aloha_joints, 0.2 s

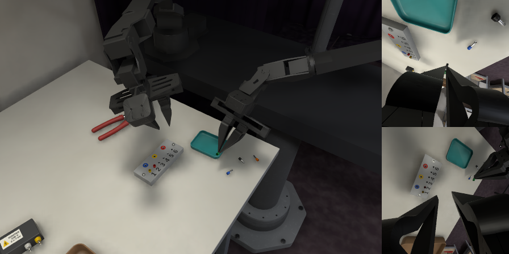R joints 30 42 46 18 93 -12, 500 -146 961, -16 26 -95, -65 70 30, 23. L joints 65 44 69 -49 50 94, 420 -34 875, 69 -12 -71, 3 99 -14, 3. Camera 846 181 1433, -57 -41 -71, -58 82 -1
[1.142, 0.761, 1.206, -0.856, 0.874, 1.634, 0.04, 0.522, 0.730, 0.803, 0.308, 1.615, -0.208, 0.36]

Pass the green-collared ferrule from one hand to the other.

[1.163, 0.790, 1.204, -1.039, 0.827, 1.725, 0.00, 0.522, 0.730, 0.806, 0.318, 1.615, -0.208, 0.36]
